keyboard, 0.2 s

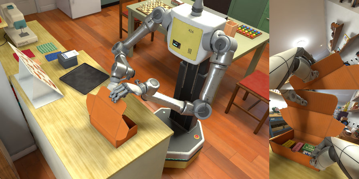R -85 1031 982, 23 91 -34, -72 -7 -69, 0, tips 17 43 134, 26 57 136, 7 57 135, -12 47 60. L -77 847 868, -78 44 -45, 33 90 29, 6, tips 17 -39 134, 25 -67 135, 6 -56 135, -12 -56 132. Camera 1096, 3 67 74, 100 -4 0

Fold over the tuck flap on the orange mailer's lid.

L> a8 r1 s8 k1 j1 thumb -1 12 3 index 1 -2 2 middle 0 0 2 ring 0 3 0
